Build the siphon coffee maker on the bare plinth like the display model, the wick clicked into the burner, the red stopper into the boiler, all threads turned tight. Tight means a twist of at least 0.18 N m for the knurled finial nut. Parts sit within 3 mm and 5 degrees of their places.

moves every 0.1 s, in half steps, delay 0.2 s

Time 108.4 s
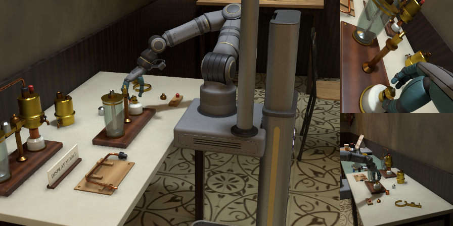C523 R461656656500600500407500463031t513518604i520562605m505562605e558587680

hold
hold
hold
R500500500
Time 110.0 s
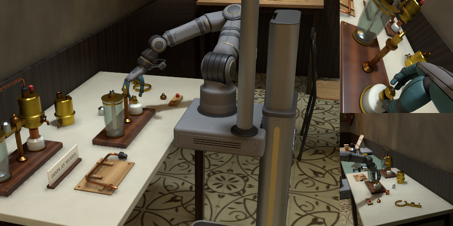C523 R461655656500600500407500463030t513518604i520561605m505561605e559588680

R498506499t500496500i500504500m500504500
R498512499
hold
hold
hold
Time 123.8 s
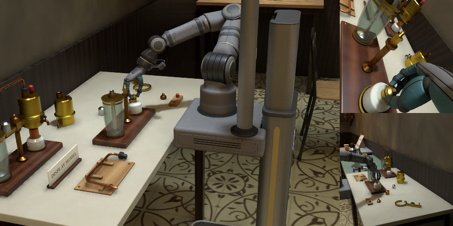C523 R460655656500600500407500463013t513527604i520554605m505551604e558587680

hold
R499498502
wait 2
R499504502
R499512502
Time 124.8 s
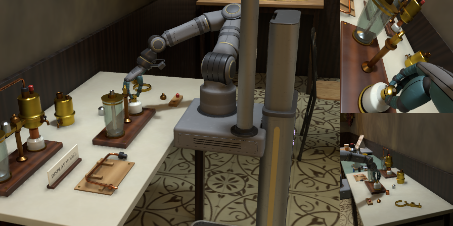C523 R460656656500600500407500463013t513527604i521554605m505551604e558587680

R498502499
hold
hold
Rt500513496i498491497m500496499
R499500502499500497500
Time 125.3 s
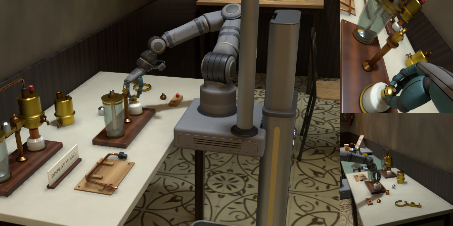C523 R460657656500600500407500463013t513527604i521554605m505551604e557587680

R499500502496500494500
R497500501496500489500
R497500501495500487500
R497502501496500485500
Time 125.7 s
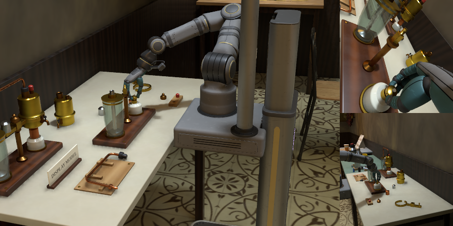C523 R460657656502600499407501463013t512527604i520554605m505552604e556587680

R497502501497500483500
R497502501497500483500
R497502501496500485500
R497502501497500487500
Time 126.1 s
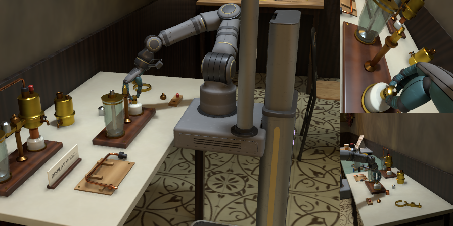C523 R460657656510599497408508463013t512527604i520554605m505552604e553587681

R497502501498500490500
R499502502499500493500
Rt503513496
hold
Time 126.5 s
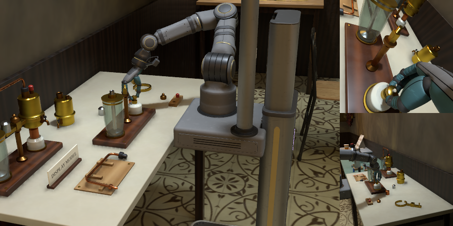C523 R460657656517599496408514462013t512527604i520554605m505552604e550587682

R500502500
hold
hold
R500502500505500498500
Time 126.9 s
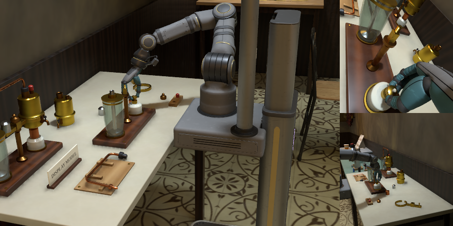C523 R460657656518598496409515462013t512527604i520554605m505552604e549587682

R501500498510500498500
hold
R501498498
R500496500
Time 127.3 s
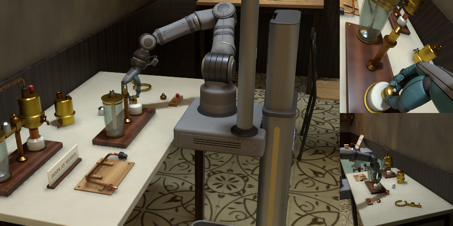C523 R460657656518598498409517463013t513527604i520554605m505552604e549585680

hold
R500496500
hold
hold
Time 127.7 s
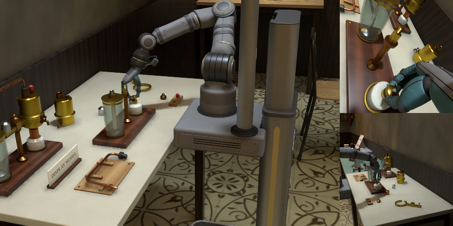C523 R460656656519598500409517463013t513527604i520554605m505552604e549584680

hold
R499494502
R499490502
R499486502
R498486499
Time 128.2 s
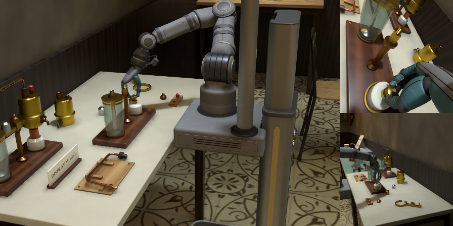C523 R460656656519598500409517463013t513527604i520554605m505552604e549584680

R498488499
R498494499
hold
hold
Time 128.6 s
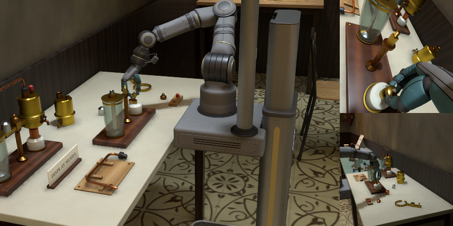C523 R460654656519598500409517463013t513527604i520554605m505552604e549583680

R499502502499500502500
R501506503498500504500
R501510503
R502512501498500504500t501513496i498490497
R500512500
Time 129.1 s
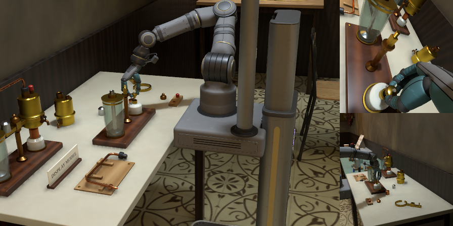C523 R460654656518598499408516463013t513527604i520554605m505552604e550584680

R500514500
R500514500e499508506
R500514500
hold
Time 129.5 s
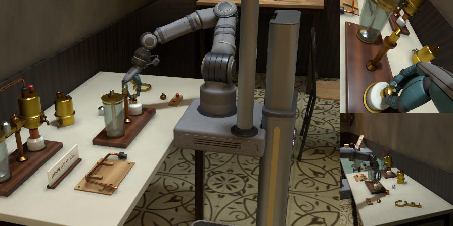C523 R460656656516599499408515463013t512527604i520554605m505552604e550585680

hold
hold
hold
Rt503522492i498486495m500492497
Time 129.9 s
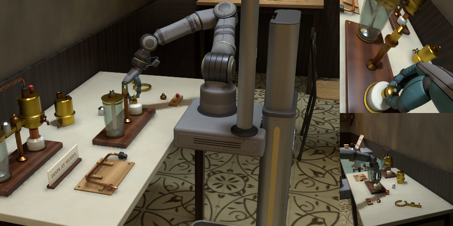C523 R460657656516599499408515463013t512527604i520554605m505552604e550585681

Rt504528487i497482493m500489495
R500506500m500488495
R500508500t504529486i497480491m500487494
R502510501
hold
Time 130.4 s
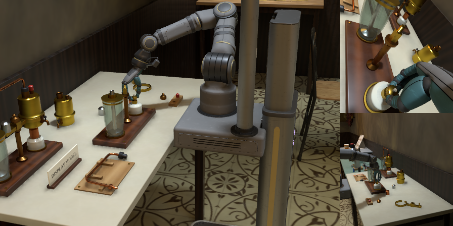C523 R460657656516599499408514463012t512528603i518554605m505551604e550586681

hold
hold
R502504501t504527488i501483494m499489496
R502502501t503524490i501484495m499491497
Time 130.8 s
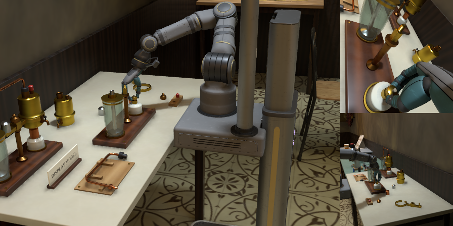C523 R460657656516599499408514463012t512527604i516554605m506551604e550586681

R502500501t503521491i501486495m500492497
Rt502519493i498485495m500493498
Rt502517494i498486495
Rt502516494m500494498
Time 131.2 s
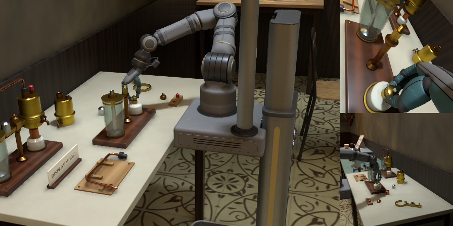C523 R460657656516599499408515463012t512528604i520554605m505551605e550586681

Ri498487495
Rt502515495
Rt501508498i498494498m500497499
Rt500501500i500500501m499500500
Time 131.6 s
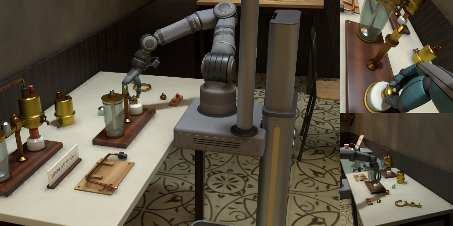C523 R460657656516599499408515463013t512527604i521553605m506551605e550585681

Rt500499500i500501500m500501500
Rt500499500i500502500m500502500
Rt500498500m500502500
Rt500498500i500503500m500503500
Rt500496500i500504500m500504500
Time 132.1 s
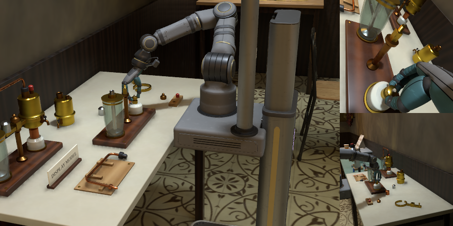C523 R460657656516599499408515463018t512525604i520556605m505554605e550585681

Rt500497500m500504500
Ri500501500
Rt501499500i500499500
R499500502499500502500
R500498500500500504500
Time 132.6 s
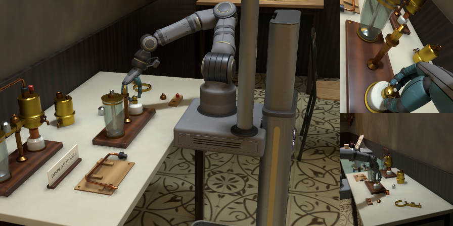C523 R460658656516599499408515463024t512521604i520559605m505558605e550585681

R500496500500500509500
R501494498502500514500
R503492499503500517500
R503492499502500519500
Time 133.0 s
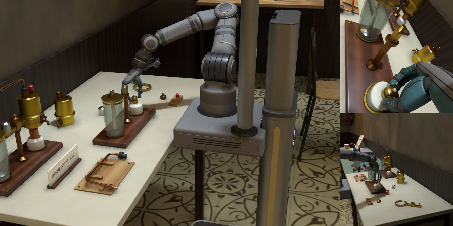C523 R460657656513599499408511463024t512521604i520558605m505558605e552586681

R503492499500502518500
R503494499499502515500
R501496498
R500498500500500504500
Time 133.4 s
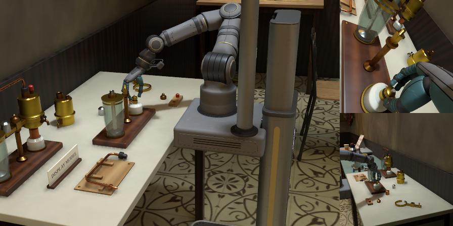C523 R461656656503600500407502464024t512521604i520558605m505558605e557586680

hold
hold
R500500500501500503500t500502500i500497500m500497500
R501498498t500504500i500495500m500495500
Ri500494500m500495500
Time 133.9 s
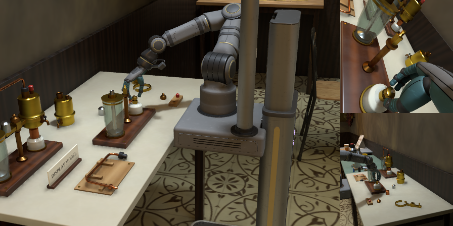C523 R461656656501600500407500464024t512521604i520558605m505558605e558587679

Rt500503500i500494500m500495500
Rt500503501i499495500m500499500
R499502502t500499501i499499500m500499500
R499504502t501509497i499495498m500495498
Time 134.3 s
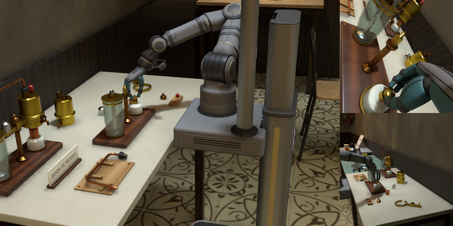C523 R461655656499600500407499464016t513524604i521552606m505553606e559586679

R499508502t502517493i499491496m500491496
R499508502t502521492i498489496m499490496
R500510500t502522491i498489496m499490495
R500512500t503524490i498489496m499489495
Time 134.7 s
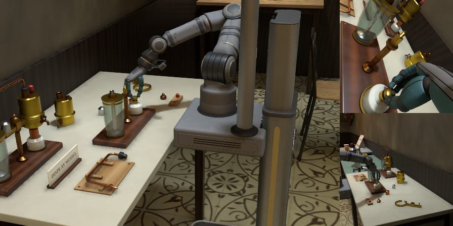C523 R461656656499600500407499464013t513526604i520551605m505552605e559586679

R498514499t503520492
Rt502514495i498493498m500493497
Rt502509497i499496499m500495498
Rt501504499i499499500m500498499
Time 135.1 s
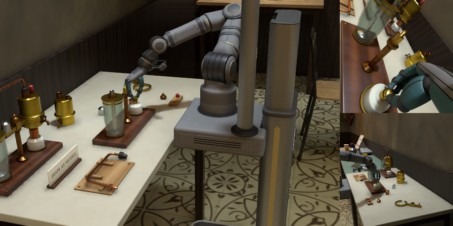C523 R461656656499600500407499464008t512529603i520548604m505550604e558586679

Rt501502500i499500500m501500500
hold
hold
R497504501t501502500i500499500
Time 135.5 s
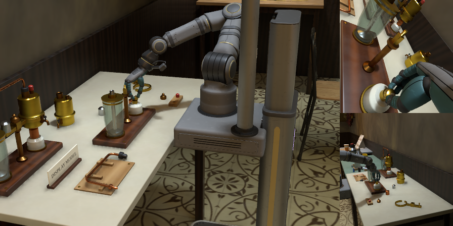C523 R461656656499600500407499464011t512526604i519549605m505551604e558586679

R497500501t500501500m499499500
Rt500499500i500501500m499500500
Rt500498500i500502500m499502500
Rt500498500i500503500m500503500
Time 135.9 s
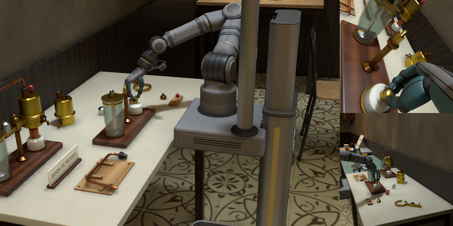C523 R461656656500600500407500464012t512526604i519550605m505551604e558586679

Rt500497500i500503500m500504500
R500504500t501491500i500510500m500508500
R500506500t501489500m500508500
Rt501490501m501506501
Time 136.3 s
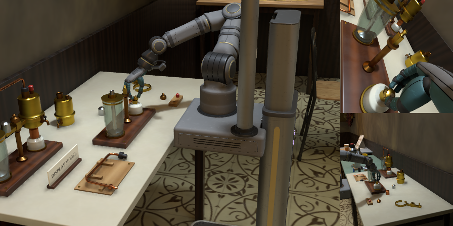C523 R461656656500600500407500464020t512522604i519554605m505555604e558586679

Rt500497501i501503500m501503501
Rt500501501
Rt500503500m500501500
Ri500501500
hold
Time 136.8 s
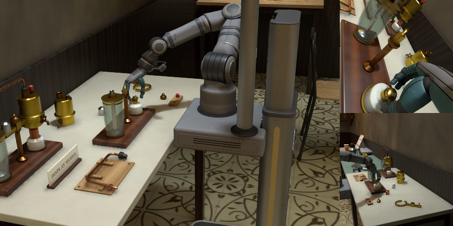C523 R461657656499600500407499464033t513516604i520562605m505562605e558586679

R499500502499498502500
R499500502496498504500
R501500503492500507500
R503502504488500512500
R504502504485500517500
R504502504483500521500
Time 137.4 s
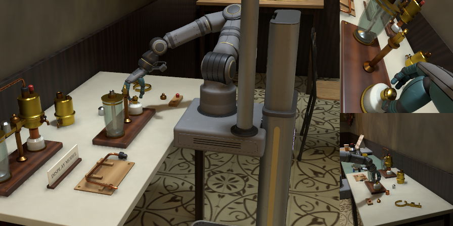C523 R461657656497600498407496463033t513516604i520562605m505562605e560589680

R504502504482500522500
R504502504483500521500
R504502504485500517500
R503502504487500513500
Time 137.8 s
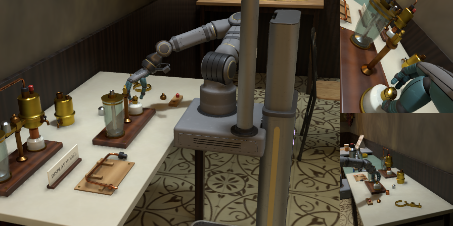C523 R461657656486598488408483464033t513516604i520562605m505562605e567599681

R501500503491500509500
hold
hold
hold
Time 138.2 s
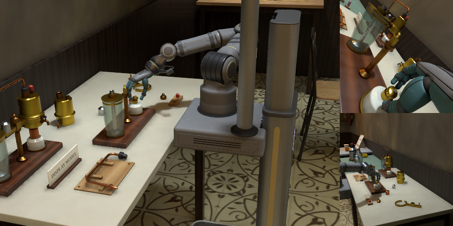C523 R462657657479596482410474466033t513516604i520562605m505562605e571606681

Rt500503500i500498500m500498500
Rt500508500i500492500m500492500
Rt500512500i500489500m500488500
Rt500504500i500495500m500496500
Rt501510498i499496499m500496499
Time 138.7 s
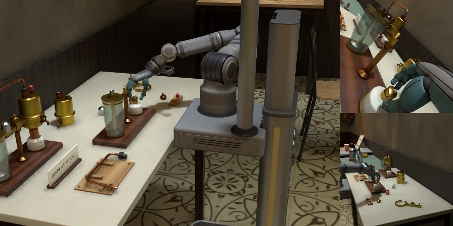C523 R462657657478596481410473466025t513521604i520558605m505558605e571606681

Rt502521492i498491497m499492496
Rt504532484i498485494m499485492
Rt504531484i498484494m499484492
Rt504530484i498482493m499483492
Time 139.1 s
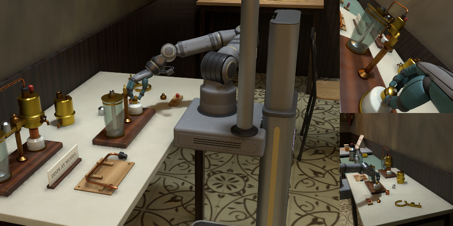C523 R462657657478596481410473466014t513527604i520554605m505554605e571606681

Ri497482493
hold
R500500500t503529485i495481492m503487494
hold
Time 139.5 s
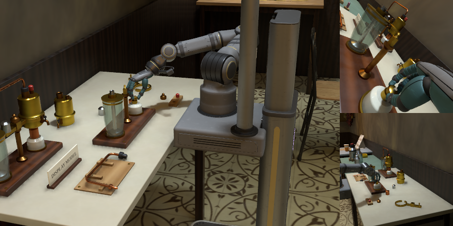C523 R462657657478596481410473466009t514530603i522554605m501550603e571606681

R498500499501500498500
R497500496504500496500
R496500496506500492500t501530484i498479491m499489494
R496500496510500489500
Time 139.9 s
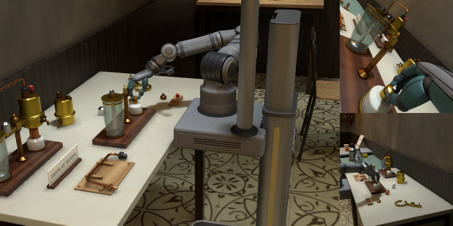C523 R462657657479596482410473466011t515529603i519555605m506549604e571606681

R496500496512500486500
R495500497513500482500
R494500495514500480500t500530484m499490495e461446498
R494500495516500481500
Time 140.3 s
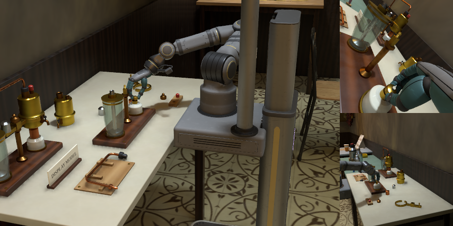C523 R461657656484598487409481465011t515529603i518555605m505549603e567598681

R494500495515500483500
R494500495514500485500
R495500497511500487500t500529484i499478491
R495500497507500490500
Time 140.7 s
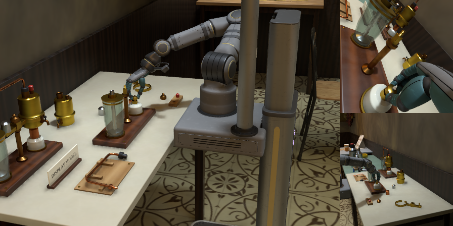C523 R461657656494600495407493464010t514529603i518555605m504549603e561590680

hold
hold
hold
R500502500497500501500t501523490i498483494m501492497
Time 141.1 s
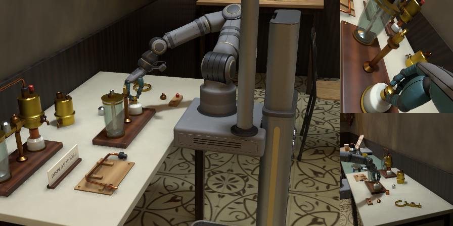C523 R461657656499600499407499463010t512529603i520555605m504550603e558587680

R501502503495500502500t501519492i498485494m501494498
R501502503489500504500t502521491i497484494m501493497
R503502504487500505500t504524489i496483494m500490496
R503502504486500506500t505528487i496482493m499488495
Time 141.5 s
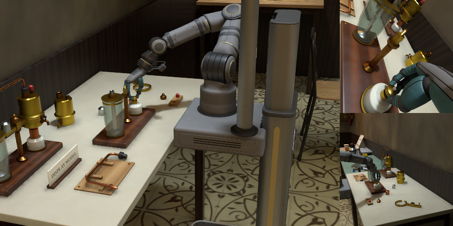C523 R461657656499600498407499463010t509529603i521554605m505551604e558588680

R503502504486500506500t506529485i496481492m499487494
R500502504486500506500
R500502504488500505500t507528485i497480491
R500504504
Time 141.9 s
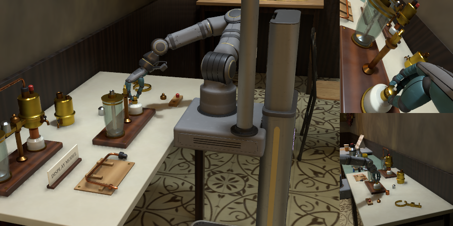C523 R461657656496600491407493464010t508530603i520554605m504551604e561593682

R501506503
R499508502
Rt508528485
R500510500
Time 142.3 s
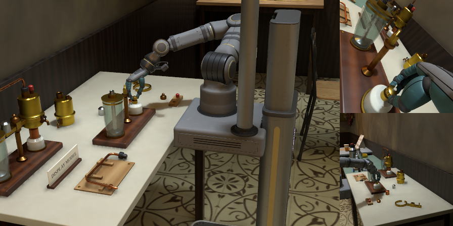C523 R461657656493599486407489464010t508530603i519554605m504551604e563597683

R500512500
hold
hold
hold
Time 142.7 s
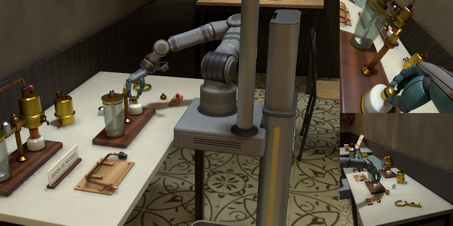C523 R461658657493599486407489464010t509530603i519555605m504551604e563597683

R499512497t508528486i498478491
R499514497
R500516496
R498516495m500490496
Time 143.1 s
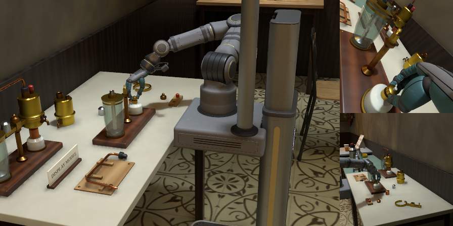C523 R461658657493599486407488464010t510530603i520554605m504551604e563597683

R498516495
R500518496t510527486i491480490m500493497
Rt508527485i492486494m500491495
Rt508526487i492487496m500492496
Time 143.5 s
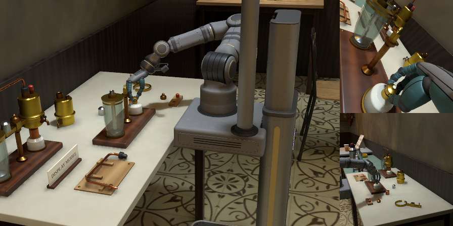C523 R461659657493599486407488465005t508532602i526552605m505547603e563597683

R500514496499498497500
R500514496t509525487i494484494m499492497
Rt510527486i494480492m499489496
Rt511524488i494481493
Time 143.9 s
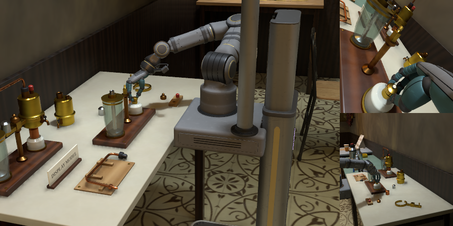C523 R461659657493599486407488464002t506536600i523554605m505546601e563598683

R501508498t511520491i494483494m501493499
R501504498t510506498i496491497m501500501
R501500498502500496500t509488503i498502499m501510504
R502498496504500496500t508482504i499505500m501515505
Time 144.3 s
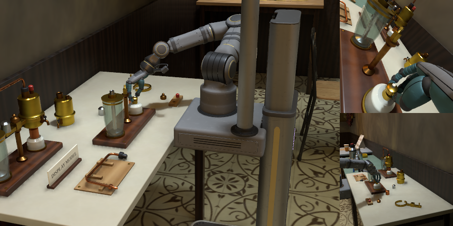C523 R461659656493599486407488464000t504537600i522554606m503545600e562598683

R501494494507500495500t509481504i498506500m501516505
R499490493512500493500t508483503m501515504
R496486494515500492500t502494501i499502500m501509502
R496484494518500491500t499500500m500501500
